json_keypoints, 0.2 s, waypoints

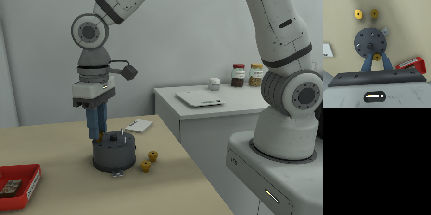R 522 -78 87, 0 0 -100, 54 84 0, 29. Base. Camera 552 519 343, -28 -90 -32, -96 29 1
{"arm": {"points": [521.9, -78.5, 207.3, 508.9, -99.1, 87.2, 535.3, -57.5, 87.3]}, "base": [0.0, 0.0, 0.000]}

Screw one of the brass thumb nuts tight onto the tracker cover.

{"arm": {"points": [521.8, -78.5, 207.3, 508.9, -99.2, 87.3, 535.1, -57.4, 87.4]}, "base": [0.1, 0.0, 0.000]}
